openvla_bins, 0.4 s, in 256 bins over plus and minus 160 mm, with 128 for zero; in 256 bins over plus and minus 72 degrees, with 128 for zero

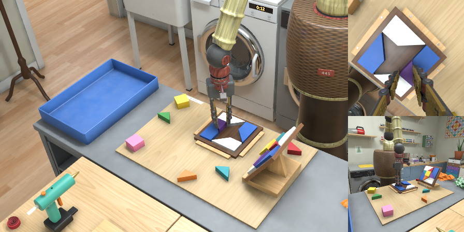R 175 13 1722, 10 76 64, -99 14 -1, 33. Camera 1194, -10 -76 -64

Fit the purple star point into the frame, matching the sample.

128 130 132 128 128 128 53
